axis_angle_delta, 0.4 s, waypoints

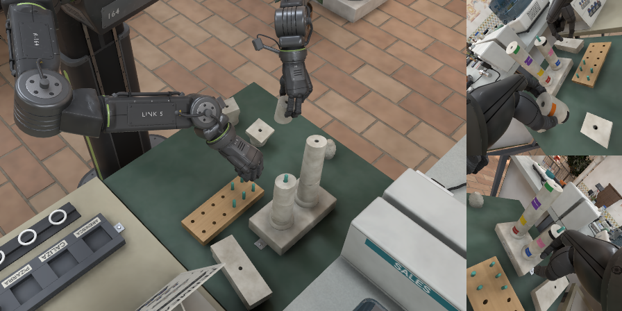R 575 -104 174, 3 1 -100, 94 33 3, 8, tips 12 25 105, 13 54 106, 6 37 62, -8 34 55, -18 32 50. L 520 108 191, -12 -1 -99, -84 53 10, 38, tips 13 -13 104, 20 -64 105, 5 -63 105, -8 -34 48, -18 -34 44. Base. Camera 998 -637 1067, -42 48 -77, 76 66 0

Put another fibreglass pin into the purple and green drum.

right position: -3.1 -0.8 -9.3; rotation: -0.05 1.00 0.02 1.7; gripper: 0.8; thumb: 0.0 0.0 0.0; index: 0.0 0.0 0.0; middle: 0.0 0.0 0.0; ring: 0.0 0.0 0.0; little: 0.1 0.0 -0.1
left position: 5.7 -8.0 6.2; rotation: -0.07 -0.99 -0.12 3.9; gripper: 2.3; thumb: 0.2 -2.0 -0.4; index: -0.1 1.1 -0.2; middle: 0.0 0.8 -0.2; ring: -0.1 -0.1 -0.1; little: 0.0 -0.1 -0.1
base: 0.0 0.0 0.0
